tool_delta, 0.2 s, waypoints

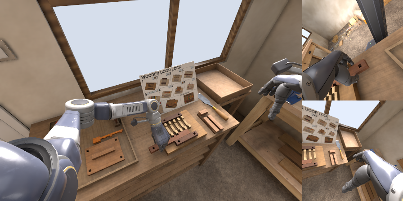R 392 321 305, 0 100 0, 34 0 94, 96, tips 15 -12 123, 21 106 124, 4 106 125, -13 107 122, -28 104 102. L 37 680 325, 1 100 1, -47 0 88, 24, tips 15 -20 124, 15 -73 125, 6 -44 74, -10 -40 66, -22 -39 59. Base. Head 20 45. Camera 729, 0 71 70, 100 0 0

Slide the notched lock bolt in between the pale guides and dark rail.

R500500500t500500500 L499500500501500500501t499499500i500501500m500500499r500500500l500500500 B500500500 E498500
